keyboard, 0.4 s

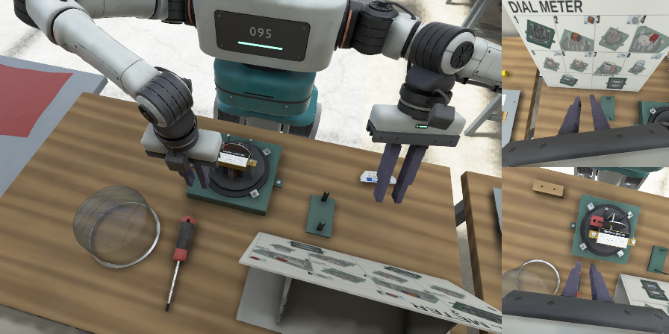R -106 581 342, 4 100 8, 98 -2 -21, 22. L 259 511 274, -2 92 -38, -100 0 6, 22. Base. Camera 1586, 1 84 54, 100 -1 0

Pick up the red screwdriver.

R> a31 f27 s101 k21 q3 j4 z34
